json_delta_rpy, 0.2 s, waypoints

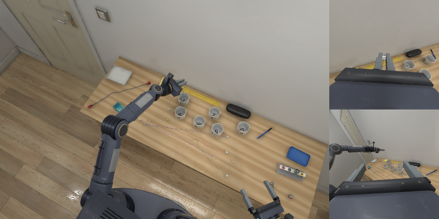R 298 -429 404, 79 61 -7, 57 -78 -26, 110. L 791 4 267, 73 -49 -47, -56 -83 0, 9. Camera 60 -153 1502, 39 15 -91, 29 -96 -4

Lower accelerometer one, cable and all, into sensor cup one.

{"right": {"position": {"x": -0.1, "y": 0.2, "z": 0.1}, "rotation": {"roll": -0.1, "pitch": -0.1, "yaw": 0.0}}, "left": {"position": {"x": -0.4, "y": 0.0, "z": -35.4}, "rotation": {"roll": 1.7, "pitch": 2.2, "yaw": 1.5}, "grip": 0.06}}
